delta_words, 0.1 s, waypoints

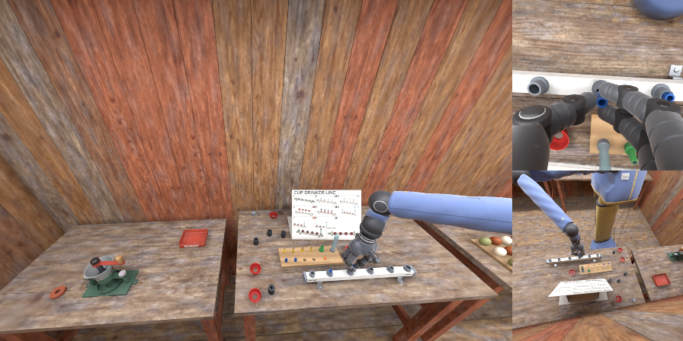R 451 774 469, -1 100 -2, -100 -1 -5, 1, tips 0 -13 177, 15 11 178, -15 11 178. Base. Camera 885, 0 50 87, 100 1 0

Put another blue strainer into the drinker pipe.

R right 1 down 11 tipaway 0 close 1t500501500i500499500m500499500 B500500501
